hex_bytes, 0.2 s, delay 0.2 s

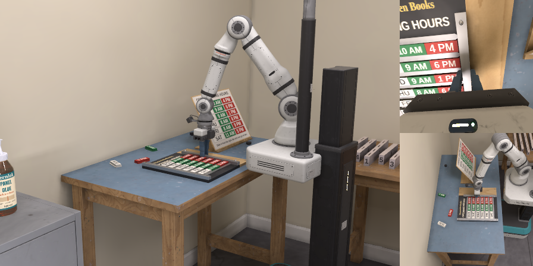R 21 631 2206, -1 100 0, 56 0 83, 20. Base. Camera 669, 0 24 97, 100 0 0

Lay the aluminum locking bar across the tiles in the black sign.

80180080D800800800B1D800800800
